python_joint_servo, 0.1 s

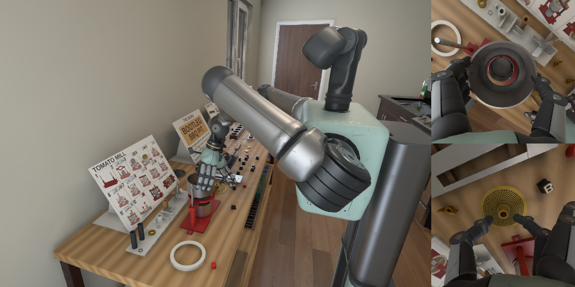R joints 104 51 -125 103 -64 3 -25, 505 -322 50, 0 0 -100, -97 25 0, 34, tips 0 -27 145, 23 101 131, 0 25 146, -23 101 131. L joints 121 -19 -118 88 -69 18 -45, 500 -99 175, 28 19 -94, 54 -84 -1, 108, tips 0 62 146, 23 -59 148, 0 -64 147, -23 -61 147. Torso joints 807. Base. Camera 154 705 676, 31 -88 -36, -94 -33 1
right.servo_j([1.815, 0.887, -2.186, 1.806, -1.121, 0.046, -0.437])
right.gripper.move(0.034)
right.move_thumb(0.000, -0.027, 0.145)
right.move_index(0.023, 0.101, 0.131)
right.move_middle(0.000, 0.025, 0.146)
right.move_ring(-0.023, 0.101, 0.131)
left.servo_j([2.111, -0.334, -2.065, 1.528, -1.197, 0.306, -0.782])
left.gripper.move(0.108)
left.move_thumb(0.000, 0.062, 0.146)
left.move_index(0.023, -0.059, 0.148)
left.move_middle(0.000, -0.064, 0.147)
left.move_ring(-0.023, -0.061, 0.147)
torso.move(0.807)
base.move(0.000, 0.000, 0.000)

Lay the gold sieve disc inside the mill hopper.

right.servo_j([1.815, 0.886, -2.186, 1.805, -1.122, 0.046, -0.437])
right.gripper.move(0.035)
right.move_index(0.023, 0.102, 0.129)
right.move_middle(0.000, 0.025, 0.147)
right.move_ring(-0.023, 0.102, 0.129)
left.servo_j([2.114, -0.329, -2.063, 1.534, -1.198, 0.306, -0.782])
left.gripper.move(0.093)
left.move_thumb(0.000, 0.032, 0.147)
left.move_index(0.023, -0.044, 0.149)
left.move_middle(0.000, -0.041, 0.149)
left.move_ring(-0.023, -0.045, 0.149)
